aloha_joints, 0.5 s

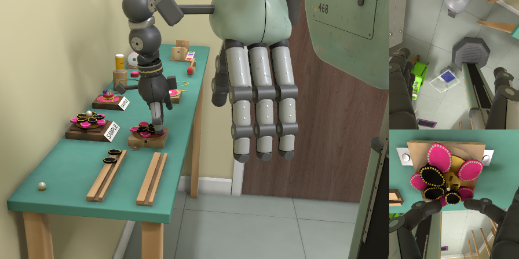R joints 97 62 -122 114 -73 -1 -117, 379 -357 38, -18 -4 -98, -21 -98 7, 31, tips 0 -27 129, 23 99 132, 0 22 131, -23 100 132. L joints -20 137 34 131 -62 34 -108, 404 269 311, 0 0 -100, 0 -100 0, 126, tips 0 76 145, 23 -74 147, 0 -74 147, -23 -74 147. Torso joints 796. Base. Camera 570 704 488, -24 -89 -39, -97 24 4
[-0.357, 2.390, 0.599, 2.279, -1.076, 0.601, -1.879, 1.00, 0.000, 0.076, 0.145, 0.023, -0.074, 0.147, 0.000, -0.074, 0.147, -0.023, -0.074, 0.147, 1.692, 1.081, -2.130, 1.998, -1.276, -0.017, -2.042, 0.25, 0.000, -0.027, 0.129, 0.023, 0.099, 0.132, 0.000, 0.022, 0.131, -0.023, 0.100, 0.132, 0.796, 0.000, 0.000, 0.000]

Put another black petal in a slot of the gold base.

[-0.362, 2.389, 0.598, 2.281, -1.074, 0.595, -1.877, 1.00, 0.000, 0.076, 0.145, 0.023, -0.074, 0.147, 0.000, -0.074, 0.147, -0.023, -0.074, 0.147, 1.731, 1.107, -2.073, 2.002, -1.284, 0.060, -1.656, 0.22, 0.000, -0.024, 0.129, 0.023, 0.103, 0.128, 0.000, 0.022, 0.131, -0.023, 0.103, 0.128, 0.798, 0.000, 0.000, 0.000]
